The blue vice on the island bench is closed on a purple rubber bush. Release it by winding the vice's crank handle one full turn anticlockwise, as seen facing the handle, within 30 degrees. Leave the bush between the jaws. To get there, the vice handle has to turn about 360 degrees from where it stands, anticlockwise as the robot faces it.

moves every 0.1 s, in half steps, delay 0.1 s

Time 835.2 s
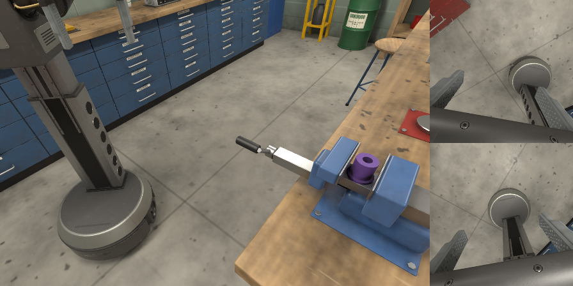C541 R322527366500600500400500494110e262442398 L440538367500600500400500493110e446462430

hold
L507506501499498498500
L518516500497494499492e499498507
L539534498494484496500e511510512
L566552498490476494489e533532517
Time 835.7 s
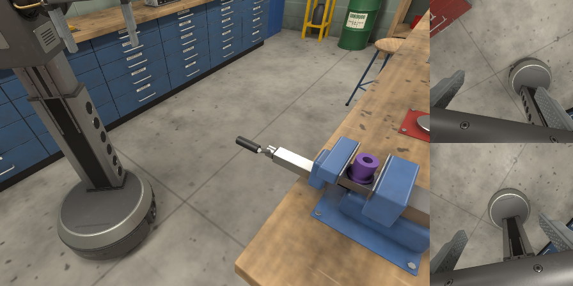C541 R322527365500600500400500494110e262442398 L442540367501600499401501490102e446462430

L581566497487470491500
L588572493484468490494
L589570490483470489500
L588566491483470489494
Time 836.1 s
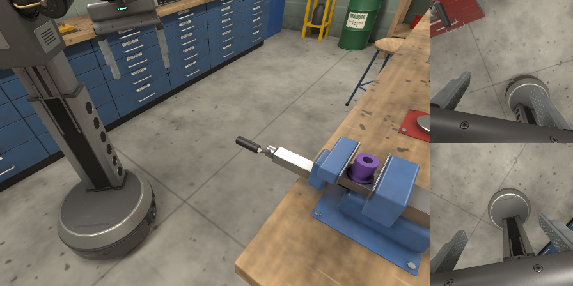C541 R322527366500600500400500494110e262442398 L459554366508599490405504469091e454471433

L586568492480470488500
L588568491479470486497
L588568491481472485500
L589570490481472485500
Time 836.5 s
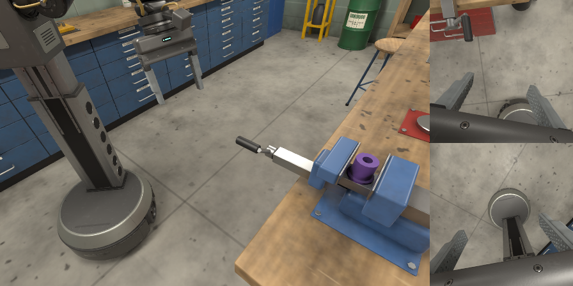C541 R322527366500600500400500494110e262442398 L478568364520596480415507448082e463484437

L587570489479472486500
L586568492478474484500
L580564493481476485500
L572560495482478487500
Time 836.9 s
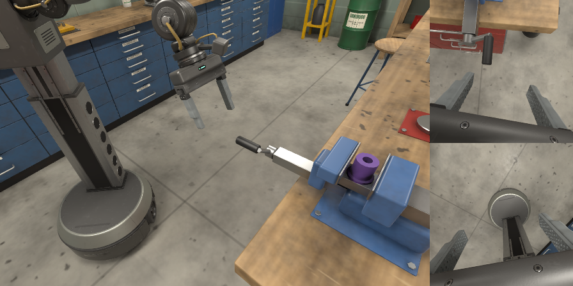C541 R322527365500600500400500494110e262442398 L496583362534590472427506432082e469497439

L555544497486484489500
L536530500489488492500
L519514497
hold
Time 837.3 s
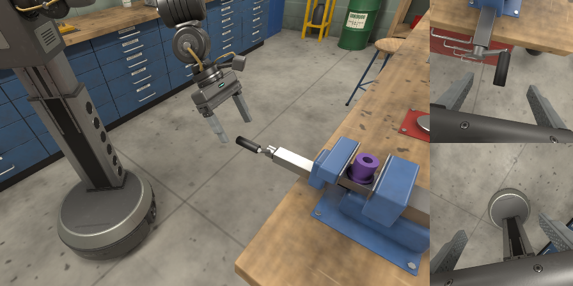C541 R322527365500600500400500494110e262442398 L506592362542585469435504424082e471507440

L500498500499500498500
hold
hold
L502502499500500500497
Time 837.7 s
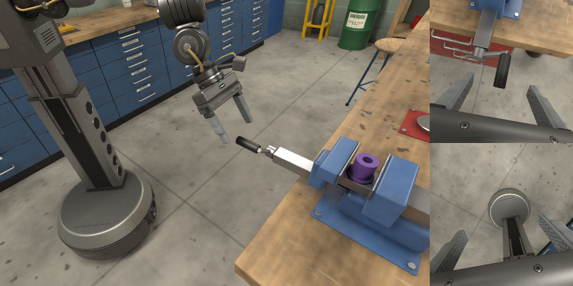C541 R322527366500600500400500494110e262442398 L507592362543584468435504424082e472508440

L506514495
L513526486500500500480
L523542479
L530552476500502500482
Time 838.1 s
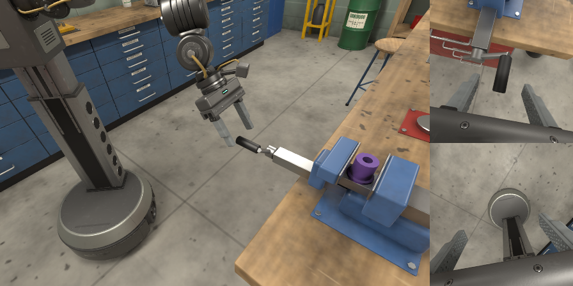C541 R322527366500600500400500494110e262442398 L509596360543584468435504424059e471509438

L524546481
L514528488500500500460
L506512495500500500460
L502504499500500500466
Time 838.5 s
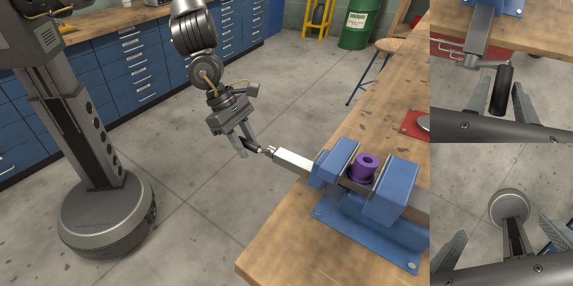C541 R322527365500600500400500494110e262442398 L513604356543585468435505424026e470510429

hold
hold
hold
hold
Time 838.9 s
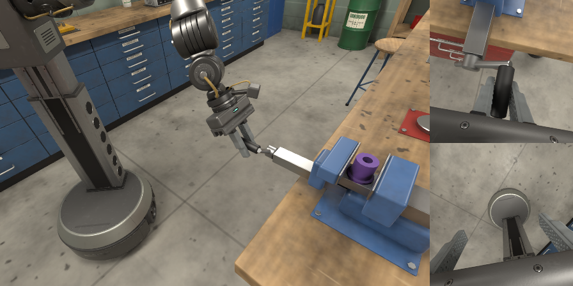C541 R322527365500600500400500494110e262442398 L513604356543585468435505424022e470511428

hold
L505490506
L513478516
L528460533
L541452549e509506558
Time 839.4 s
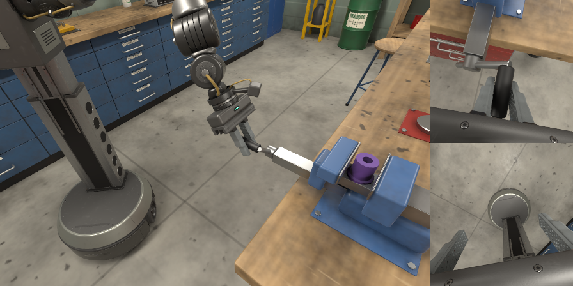C541 R322527365500600500400500494110e262442398 L514603357542585468434504425022e471511431

R498498505 L550464558e508508559
L552482563e504502547
L551508564e500496536
L552530566
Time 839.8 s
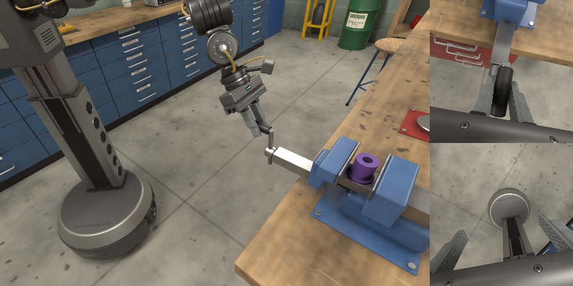C541 R322527366500600500400500494110e262442398 L522596367541585466434502425022e472513443

L547556561
L543574557
L530588541
L517596529
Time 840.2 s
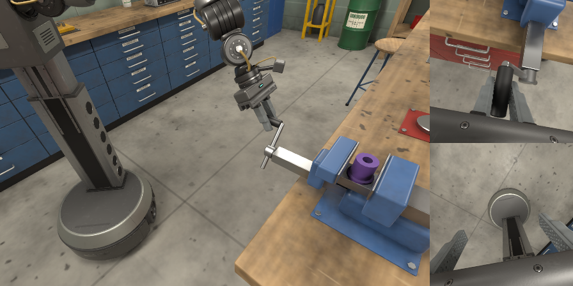C541 R322527366500600500400500493110e262442398 L532603378543584466434503425022e473514447

R501500497 L502600513
L490600498
L478596482
L468588469
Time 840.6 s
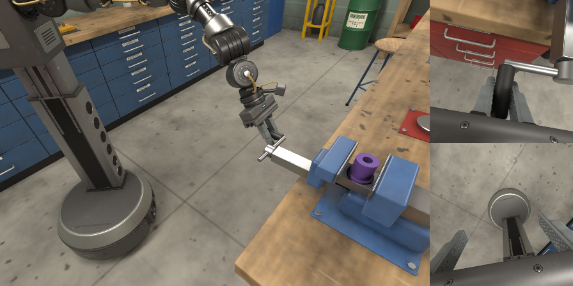C541 R322527366500600500400500494110e262442398 L534622382543584467434504425022e473532448

L459574458
L453558452
L449540445
L447526444
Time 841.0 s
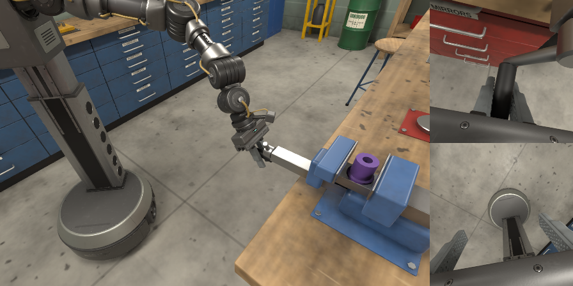C541 R322527366500600500400500494110e262442399 L527636374542584467434504425022e470550446

L446504442
L448484441
L449458443
L454436449
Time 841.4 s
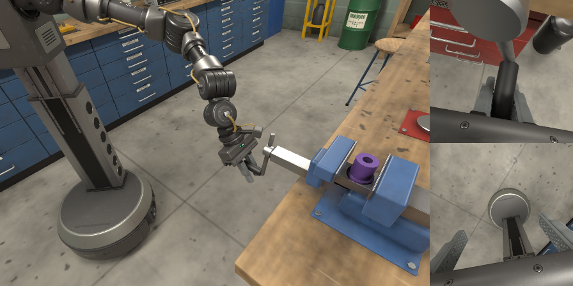C541 R323527366500600500400500494110e262442398 L517639364542585468435504425022e468556441

L465422462
L476412474
L488402486
R496500502 L500402500
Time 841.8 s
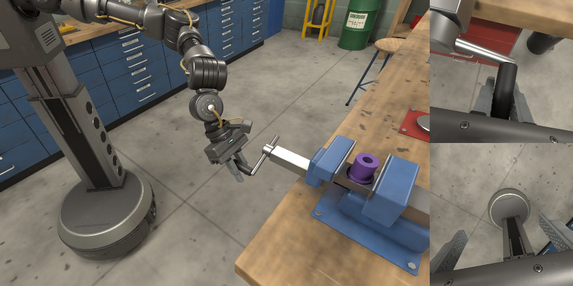C541 R322527365500600500400500494110e262442399 L509625355542585467434504425022e469552438

L510408511
L515424517
L514444515
L509464509
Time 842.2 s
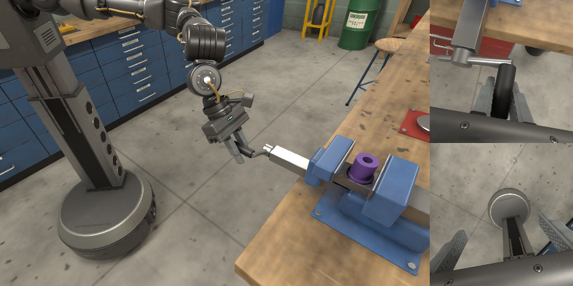C541 R322527366500600500400500493110e262442398 L510608357542585468434504425022e471544440

hold
L503484501
hold
hold
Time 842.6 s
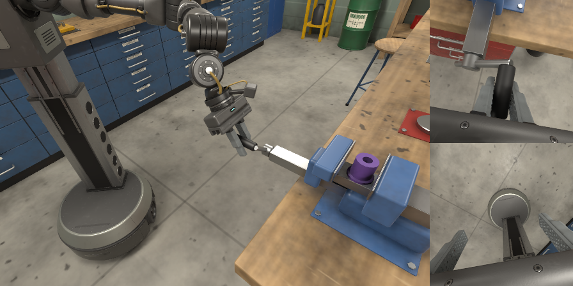C541 R322527366500600500400500494110e262442398 L512605359542585468434504425022e472541441

L502488499499498498516
hold
hold
hold
L498498501502500499524
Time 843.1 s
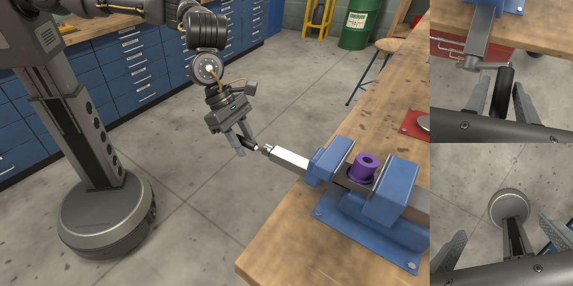C541 R322527366500600500400500494110e262442398 L512604358543584468435504424038e472541441

L494488505
L486474512500500500537
L474450520
L464434527500500500534
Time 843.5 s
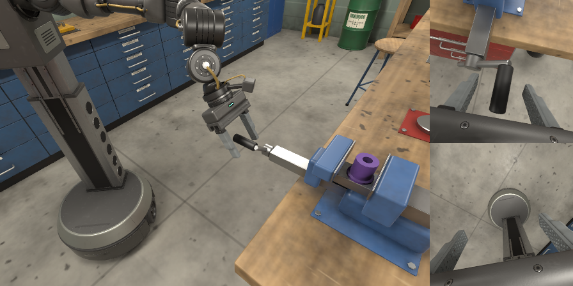C541 R322527365500600500400500494110e262442398 L511602359543585468435505424068e472539442

L459424530
L459428530
L471446522
L482468514
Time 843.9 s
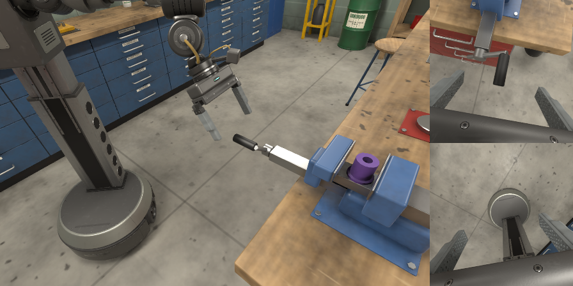C541 R322527366500600500400500494110e262442398 L503587365543584468435504424110e473524447

L492486506
hold
hold
hold
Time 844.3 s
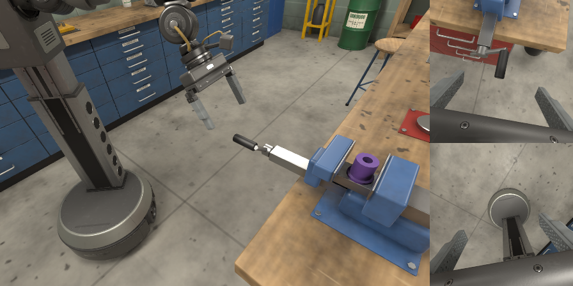C541 R322527366500600500400500494110e262442398 L501583367543584468435504424110e473519449

hold
hold
hold
hold
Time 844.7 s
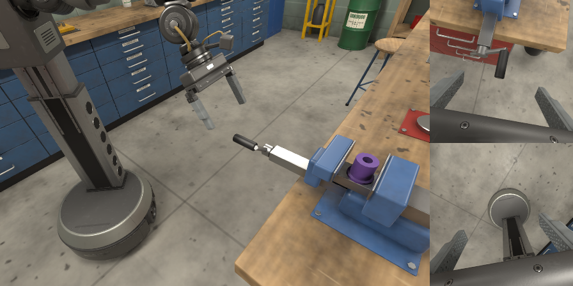C541 R322527366500600500400500494110e262442398 L501583367543584468435504424110e473519449

hold
hold
hold
hold
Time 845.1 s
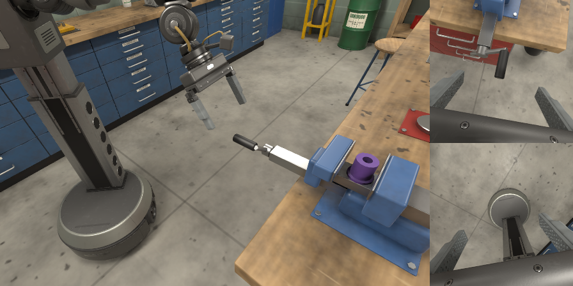C541 R322527366500600500400500494110e262442398 L501583367543585468435504424110e473519449

done
